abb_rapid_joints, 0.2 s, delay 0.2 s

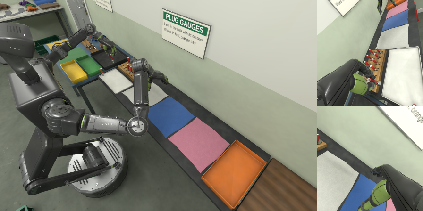R joints 70 40 -46 102 -129 97 -138, 555 -212 178, 0 0 -100, 100 0 0, 96, tips 15 -12 123, 21 106 124, 4 106 125, -13 107 122, -28 104 102. L joints 65 58 -41 90 91 -82 -21, 519 309 165, -1 -1 -100, -68 73 0, 5, tips 15 -35 125, 23 -53 125, 6 -58 126, -10 -43 56, -22 -42 51. Torso joints 337. Base. Camera 123 -766 794, 41 51 -75, 77 -64 -1
T_ROB_R: MoveAbsJ [69.7,40.3,-45.9,101.8,-129.5,96.7,-137.7], vmax, fine, tool0;
T_ROB_R: g_MoveTo 96.0;
T_ROB_R: Set_thumb [14.9,-12.0,123.1];
T_ROB_R: Set_index [21.1,105.6,124.2];
T_ROB_R: Set_middle [3.9,106.3,125.3];
T_ROB_R: Set_ring [-12.6,106.7,121.6];
T_ROB_R: Set_little [-28.2,104.3,102.2];
T_ROB_L: MoveAbsJ [65.4,58.4,-41.4,90.3,90.7,-82.4,-21.1], vmax, fine, tool0;
T_ROB_L: g_MoveTo 5.5;
T_ROB_L: Set_thumb [15.3,-35.4,124.5];
T_ROB_L: Set_index [23.5,-53.4,124.8];
T_ROB_L: Set_middle [6.4,-58.4,126.2];
T_ROB_L: Set_ring [-10.1,-43.2,56.0];
T_ROB_L: Set_little [-21.9,-41.7,50.7];
Set_torso [337.0];
Set_base [0.0,0.0,0.0];

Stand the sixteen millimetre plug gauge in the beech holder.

T_ROB_R: MoveAbsJ [69.8,40.3,-45.9,101.9,-129.4,96.8,-137.7], vmax, fine, tool0;
T_ROB_L: MoveAbsJ [70.9,48.8,-46.8,81.1,78.9,-78.6,-10.3], vmax, fine, tool0;
T_ROB_L: g_MoveTo 0.0;
T_ROB_L: Set_thumb [15.1,-47.7,120.5];
T_ROB_L: Set_index [22.5,-49.4,123.6];
T_ROB_L: Set_middle [5.9,-49.4,122.1];
T_ROB_L: Set_ring [-10.6,-42.8,55.6];
T_ROB_L: Set_little [-21.1,-40.9,51.5];
